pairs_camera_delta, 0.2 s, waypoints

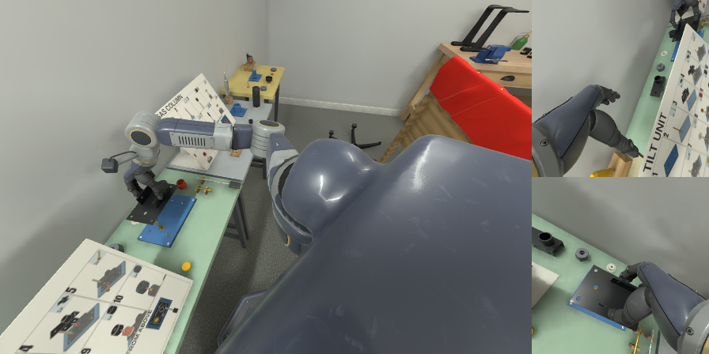R -367 59 565, 15 80 57, -96 -3 29, 54, tips 15 13 124, 23 81 125, 6 82 125, -10 43 56, -22 42 51. L -484 327 116, 0 64 77, 61 61 -51, 96, tips 15 12 123, 21 -106 124, 4 -106 125, -13 -107 122, -28 -104 102. Base. Head -57 50. Camera 624, 0 -64 -77

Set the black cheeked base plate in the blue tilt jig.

R: position x=+1 y=+2 z=+4 rotation rx=+0.0 ry=-0.1 rz=+0.5 grip=-15 thumb thumb_x=+3 thumb_y=+39 thumb_z=-10 index index_x=-2 index_y=-22 index_z=-4 middle middle_x=+0 middle_y=-20 middle_z=-5 ring ring_x=+0 ring_y=+0 ring_z=+0 little little_x=+1 little_y=-1 little_z=+1 | L: position x=+0 y=+0 z=+0 | base forward=+0 left=+0 turn_left=+0.0 | head pan=+0.1 tilt=+0.0
